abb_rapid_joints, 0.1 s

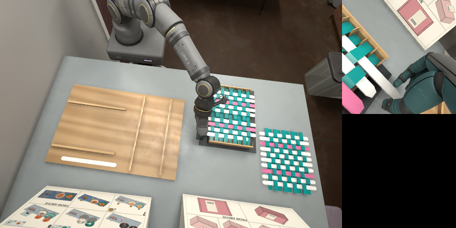R joints -49 54 -10 54 -23 46 56, 554 388 35, 0 0 -100, 100 2 0, 14, tips 12 21 105, 13 57 106, 5 37 62. Torso joints 476. Base. Camera 717 258 690, -33 1 -94, -10 99 5
MoveAbsJ [-48.9,54.0,-10.3,54.0,-22.6,46.4,55.5], vmax, fine, tool0;
g_MoveTo 13.7;
Set_thumb [12.5,20.9,104.8];
Set_index [13.1,57.3,105.6];
Set_middle [4.9,37.1,62.4];
Set_torso [475.9];
Set_base [0.0,0.0,0.0];

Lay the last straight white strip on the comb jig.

MoveAbsJ [-49.6,47.1,-11.7,66.8,-23.9,40.3,56.8], vmax, fine, tool0;
g_MoveTo 14.1;
Set_thumb [12.6,20.3,104.8];
Set_index [13.0,57.6,105.5];
Set_middle [4.8,37.1,62.4];
Set_base [0.0,0.1,0.0];
